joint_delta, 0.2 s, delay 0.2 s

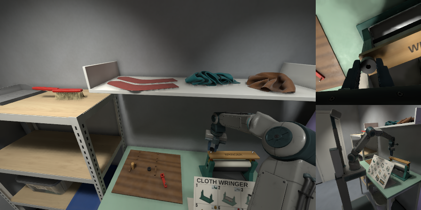R joints 42 37 43 90 -27 64 -159, 593 -117 251, 0 1 -100, -23 -97 -1, 27. Torso joints 613. Base. Camera 15 160 808, 90 10 -42, 11 -99 0

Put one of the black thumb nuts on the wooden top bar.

R498507495507494487504474 B500500500
